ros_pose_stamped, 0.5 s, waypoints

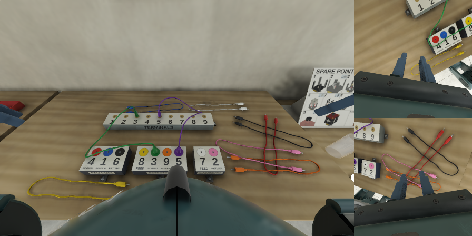R 351 -407 212, 28 29 -92, 40 -90 -17, 30. L 322 419 211, 25 -22 -94, -66 -75 0, 30. Base. Head 0 46. Camera 110 0 428, 70 0 -72, 0 -100 0
right_pose: {position: {x: 0.3514, y: -0.4067, z: 0.2116}, orientation: {x: -0.960, y: -0.188, z: -0.168, w: 0.119}}
right_gripper: {position: 0.0295}
left_pose: {position: {x: 0.3224, y: 0.4194, z: 0.2110}, orientation: {x: 0.922, y: -0.349, z: 0.156, w: 0.058}}
left_gripper: {position: 0.0295}
base: {forward: 0.0000, left: 0.0000, turn_left: 0.000}
head: {pan: 0.000, tilt: 0.798}

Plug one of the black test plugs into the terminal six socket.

right_pose: {position: {x: 0.3934, y: -0.3927, z: 0.1998}, orientation: {x: -0.964, y: 0.093, z: -0.139, w: 0.205}}
left_pose: {position: {x: 0.3225, y: 0.4193, z: 0.2111}, orientation: {x: 0.922, y: -0.349, z: 0.156, w: 0.059}}
base: {forward: -0.0001, left: 0.0001, turn_left: 0.000}
head: {pan: 0.002, tilt: 0.797}
